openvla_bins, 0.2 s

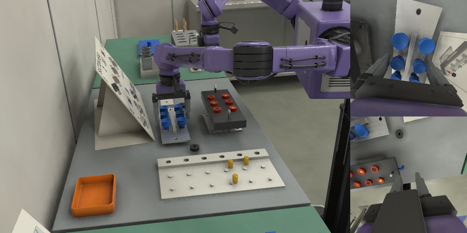R 131 -190 1357, 5 89 45, -10 -44 89, 36. L -9 -2 1240, 6 89 44, -99 10 -6, 94. Base. Camera 595, -5 -89 -44

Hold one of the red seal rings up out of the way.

134 139 91 128 128 128 98 130 123 105 128 128 128 255 128 128 128
